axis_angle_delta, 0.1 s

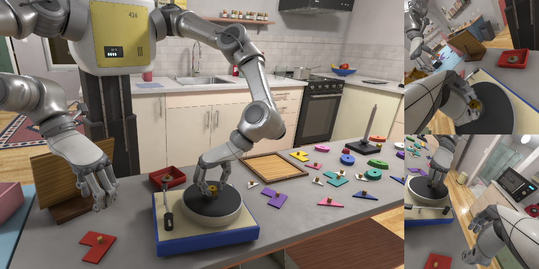R 580 -300 182, 0 0 -100, 94 34 0, 49, tips 13 18 134, 25 83 135, 7 83 135, -11 84 131. L 650 -16 121, 0 0 -100, 59 81 0, 20, tips 15 -32 135, 25 -68 135, 7 -68 135, -11 -63 132. Camera 1049 -419 504, -69 62 -37, 66 75 3

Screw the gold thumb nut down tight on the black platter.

right position: 0.0 0.0 0.0; gripper: 4.9; thumb: 0.0 -0.1 0.0; index: 0.0 0.0 0.0; middle: 0.0 0.0 0.0
left position: 0.1 -0.3 0.0; rotation: -0.02 0.03 1.00 1.4; gripper: 2.1; thumb: 0.0 0.0 0.0; index: 0.0 -0.1 0.0; middle: 0.0 -0.1 0.0; ring: 0.0 -0.1 0.0
